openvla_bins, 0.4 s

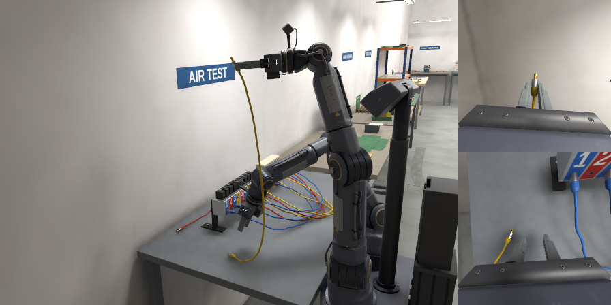R 55 284 1368, -29 85 44, 50 -26 82, 33. L 29 -250 1019, -99 7 13, 11 -27 96, 13. Base. Camera 746, -4 -96 -27

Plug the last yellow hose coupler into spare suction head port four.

100 165 97 115 137 106 77 112 186 156 118 151 98 1 128 128 128
